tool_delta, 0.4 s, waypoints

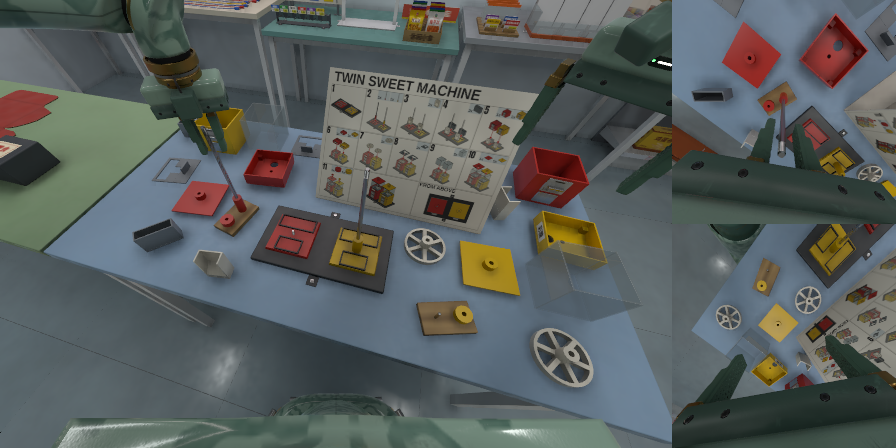R 289 192 242, -1 100 -1, -67 0 75, 110. L -237 290 398, 0 100 -1, 96 0 28, 25. Base. Head 0 54. Camera 495, 0 81 59, 100 0 0

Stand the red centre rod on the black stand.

R500500500 L500500501501501500475 B500500500
